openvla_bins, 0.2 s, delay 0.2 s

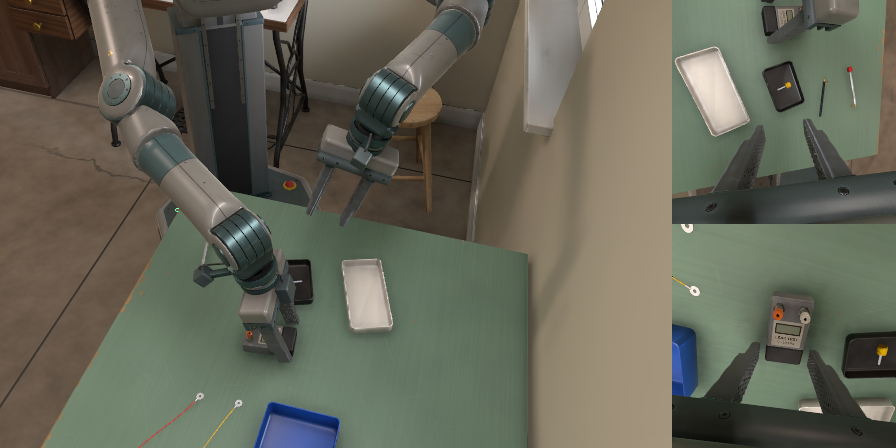R -85 199 1014, 20 68 70, 12 -73 67, 66. L -14 -21 1046, -36 66 66, -93 -32 -19, 53. Camera 918, 6 -67 -74

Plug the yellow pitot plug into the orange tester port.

128 128 128 128 128 128 52 128 128 128 128 128 128 106
